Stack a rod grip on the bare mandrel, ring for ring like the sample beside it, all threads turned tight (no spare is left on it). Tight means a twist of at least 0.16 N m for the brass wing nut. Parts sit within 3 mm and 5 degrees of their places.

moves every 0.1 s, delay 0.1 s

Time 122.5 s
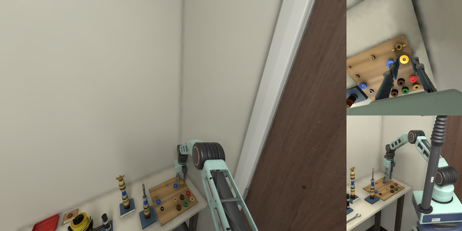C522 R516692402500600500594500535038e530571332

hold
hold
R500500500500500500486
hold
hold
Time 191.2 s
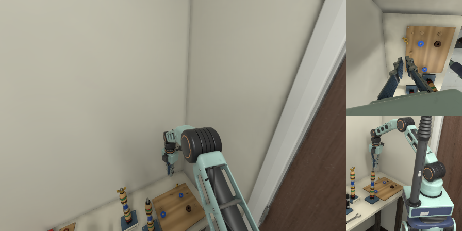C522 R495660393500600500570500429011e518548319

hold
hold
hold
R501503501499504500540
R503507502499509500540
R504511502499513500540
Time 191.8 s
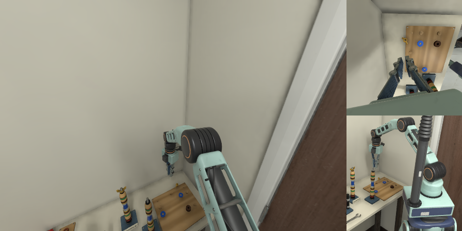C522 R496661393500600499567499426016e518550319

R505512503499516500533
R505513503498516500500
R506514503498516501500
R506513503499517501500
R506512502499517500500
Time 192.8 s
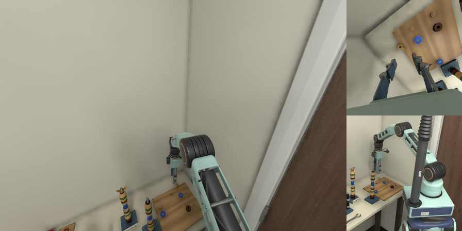C522 R501675396496600495512495401054e518560325

R506513503499517502500
R505513502499517502500
R506512503499516501500
R506512503499516501500
R505513502499515501500
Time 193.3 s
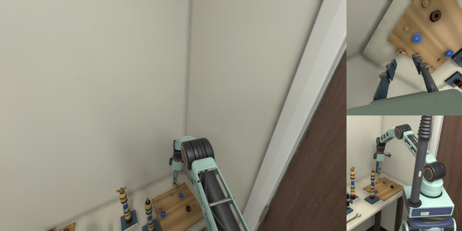C522 R505682397492600494481493402054e519565328

R505511502499513501500
R504508501500510501500
R502504501500506501500
hold
R500500500
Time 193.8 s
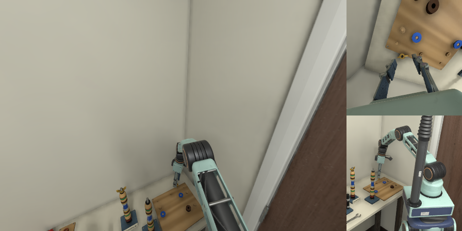C522 R507687398489599495463491408054e520567329

hold
hold
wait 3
R498506501499500500500
R497512502
R498515502499499501500
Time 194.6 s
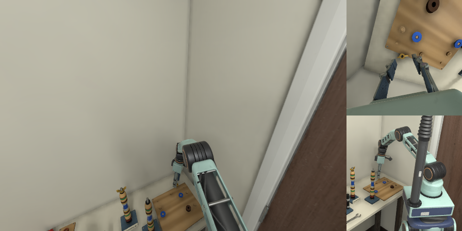C522 R506689398489599494463490408054e520570330

R499513501
R500508501500500500500
R500503500
hold
hold
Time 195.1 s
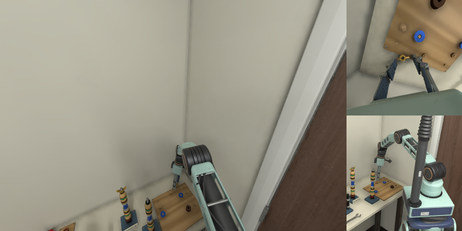C522 R506693399489599493463490408054e520573331

hold
R500502500
R500503500
hold
R500501500
hold
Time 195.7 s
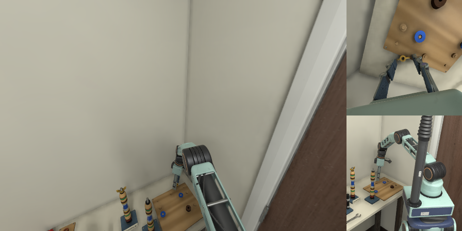C522 R506694399489599493463490408054e520574331

hold
R500500500500500500482
hold
hold
hold
hold
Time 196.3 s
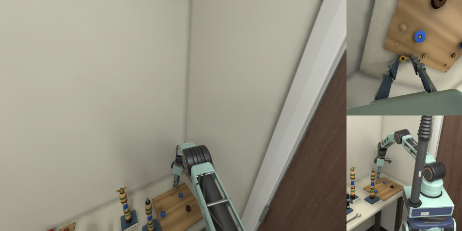C522 R506694399489599493463490408041e520574331

hold
hold
R500501500500500500490
hold
hold
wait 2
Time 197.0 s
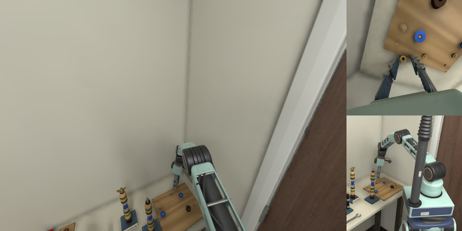C522 R506694399489599493463490408041e520574331

R500487499503500499500
R500474498505500498500
R499471494504496499500
R498479489502492500500
R498488484501487501500
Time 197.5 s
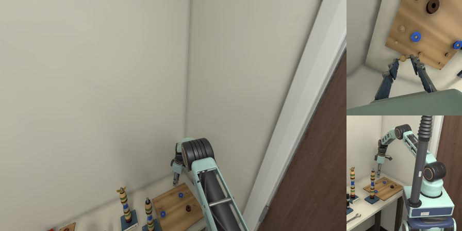C522 R506684396490600499469496405041e519561326

R498495480500484501500
R498499479500483501500
R498499479500483501500
R498498478500483502500
R499499479500482502500
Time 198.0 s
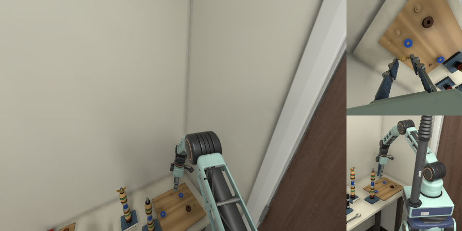C522 R504682385489599496500496400041e522553322

R499500478500482502500
R498499479500483502500
R499499479500483501500
R498498478500483502500
R498499478499483502500
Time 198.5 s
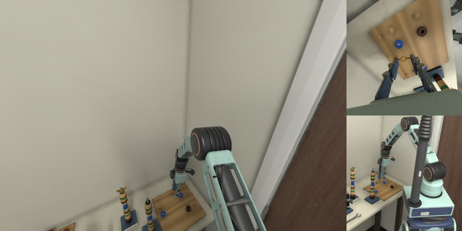C522 R503681372487599493533498406041e526547319

R499499479499483502500
R499500479499483501500
R499499479500483501500
R499498479499483502500
R499499479499483502500
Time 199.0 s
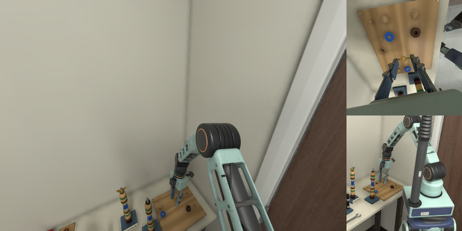C522 R503681361487598488562499422041e530543317

R499499479499483502500
R499499479499483502500
R499500480498483502500e509498500
R499500481496483503500
R500501483493485504500
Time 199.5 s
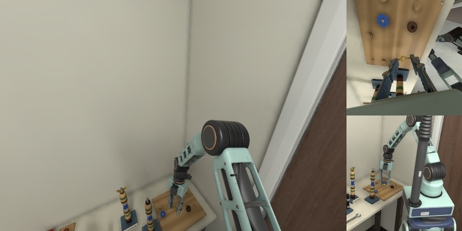C522 R502681350487597481584500446041e534541316

R500503485490487505500
R500504489487490506500
R500504492486492507500
R500504494486493506500
R500505494485493506500
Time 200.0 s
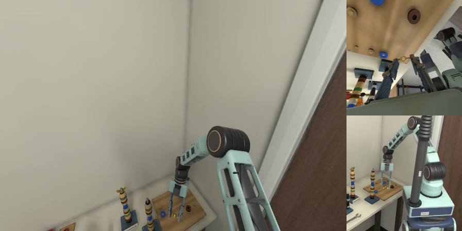C522 R502682344483589459592500462041e539550322

R500506494485493505500
R501506494485493505500
R500505494484493505500
R499506494484493504500
R499507494485493503500
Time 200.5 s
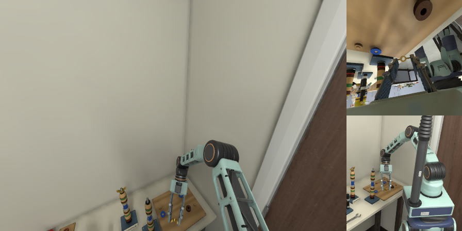C522 R502685340483569430597500476041e540574333

R499506494485493503500
R499506494485494503500
R499507494486495502500
R500511496490496501500
R500515497495497501500
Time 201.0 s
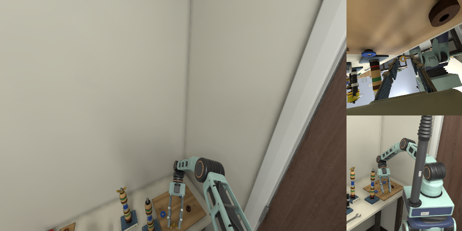C522 R502690338489548413599500487041e534598336

R500510499498499500500
hold
R500500500501500500500
hold
hold
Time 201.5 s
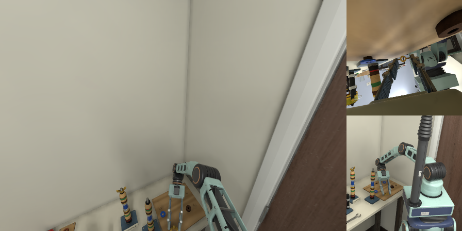C522 R501692337489547412599500488041e533602336

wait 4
R500501500
R500503500
R500504500
R500503500
R500502500
